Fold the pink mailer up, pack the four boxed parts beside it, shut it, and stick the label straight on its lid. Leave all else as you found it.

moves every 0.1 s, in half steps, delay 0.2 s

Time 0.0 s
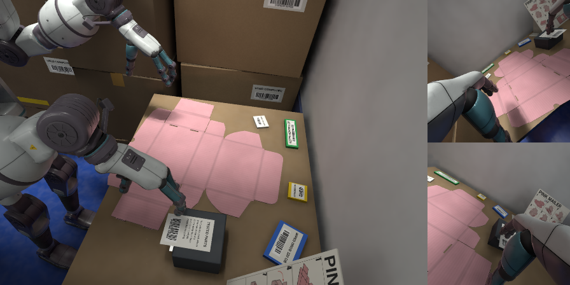C548 R469641328501600500596499472119t521486652i530630654m506630655e338626312 L452630435501600501404500528119t521513652i530370654m506370654e329627469

hold
B498498502
B494494507
B488489515
B482483523
B476477529
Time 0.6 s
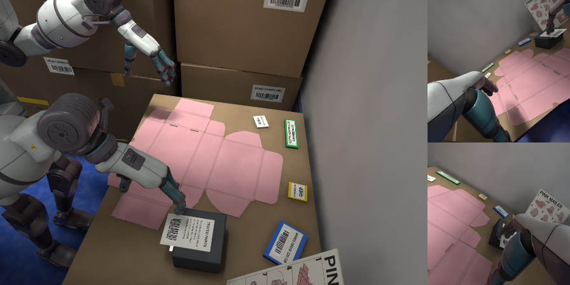C548 R468641330500600500597500474119t521486652i530630654m506630655e337626311 L449631436500600500404500526119t521513652i530370654m506370654e325627467

B471472535
B467468540
B465465544
B463463547
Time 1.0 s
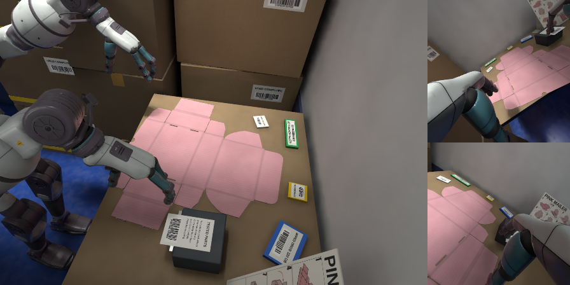C548 R458641336501600500599499484119t521486652i530630654m506630655e331626304 L429631440500600500401500517119t521513652i530370654m506370654e303627458

B462462549
B461461549
B462462548
B463463546
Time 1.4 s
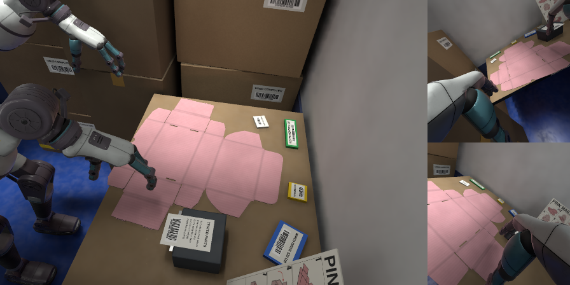C548 R445641343501600500600499498119t521486652i530630654m506630655e323626293 L401630442501600500400501503119t521513652i530370654m506370654e274627442

B466466543
B469470539
B473474534
B478479528
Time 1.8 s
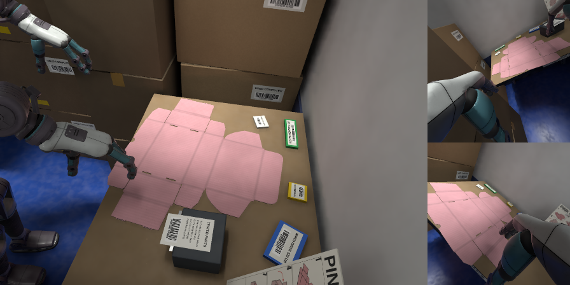C548 R432641347501600500599499511119t521486652i530630654m506630655e318626282 L376630439501600501401501490119t521513652i530370654m506370654e250627424

B483484521
B489490513
B495495505
hold
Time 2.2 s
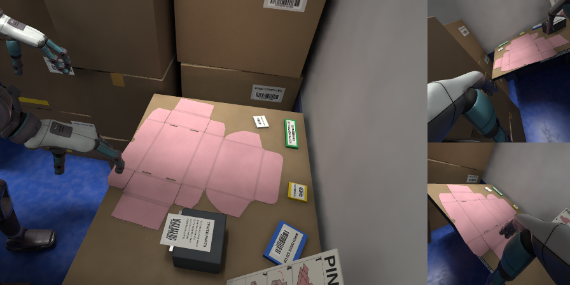C548 R426641349501600500598499517119t521486652i530630654m506630655e316626277 L363630437501600501401501483119t521513652i530370654m506370654e239627413

hold
hold
hold
hold
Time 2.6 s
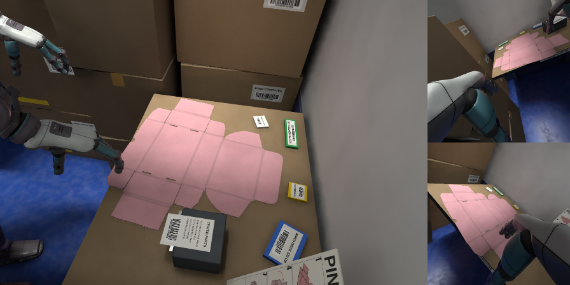C548 R426641349501600500598499517119t521486652i530630654m506630655e316626276 L364631437500600501401500483119t521513652i530370654m506370654e239627413

Lm500501500
Li498500500m500515501
Li495500500m500553484
Li493500499m502569455
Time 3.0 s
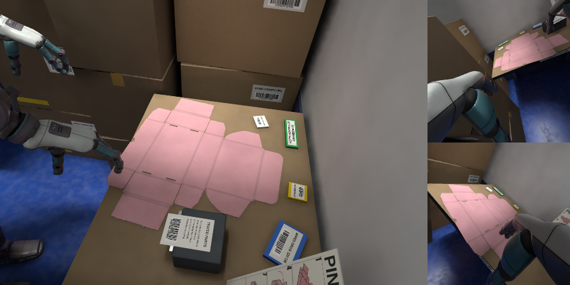C548 R426641349501600500598499517119t521486652i530630654m506630655e316626276 L363630437500600501401500483119t521514652i529370654m506375655e239627413

Li494500499m503550447
Lm502520463
hold
Lm500502492
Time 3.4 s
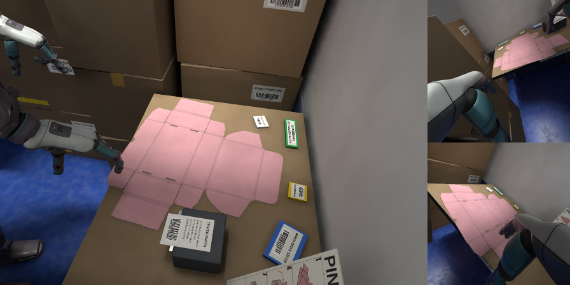C548 R426641349501600500598499517119t521486652i530630654m506630655e316626276 L363630437500600501401500483085t521514652i522371653m508445602e239627413

Lm500500494
hold
hold
hold
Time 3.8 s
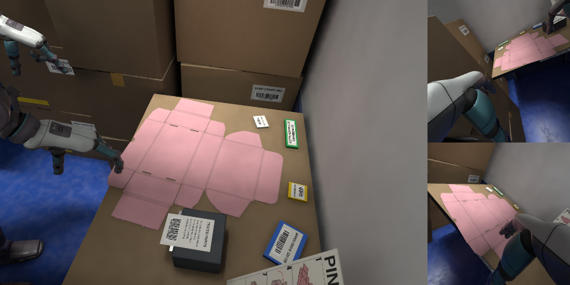C548 R426641349501600500598499517119t521486652i530630654m506630655e316626276 L363630437500600501401500483085t521514652i522371653m508446593e239627413

Rm500499500
Ri497500500m500482500
Ri494500500m500450485
Ri493500499m502435457
Rm503450444
Rm503478459
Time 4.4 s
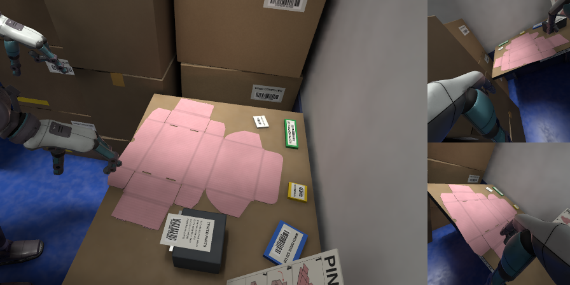C548 R426641349501600500598499517096t521486652i524629653m506576635e316626276 L363630437500600501401500483085t521514652i522371653m508446593e239627413

Ri499500500
Rm500499494
hold
hold
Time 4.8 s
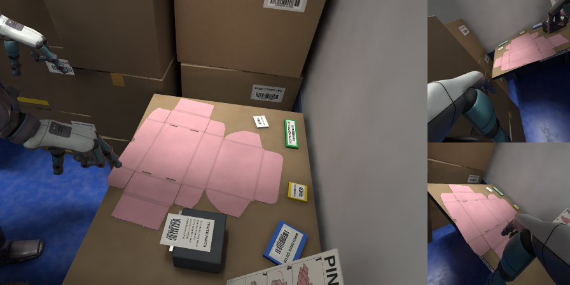C548 R426641349501600500598499517086t521486652i522630653m509555594e316626276 L363630437500600501401500483085t521514652i522371653m508446593e239627413

hold
R520500496499496499500t500501500i500494501 L525504496501506499500t500499500i500505501e505494548
R542502492500490497500t500504501i500489502 L553510489503512497500t500496501i500511502e524494570
R569506489498484496500t500507501i500488501 L586516485505520497500t500493501i500513501
R588508485497482495500t500509501i500489501 L607522480507526495500t500491501i500512501
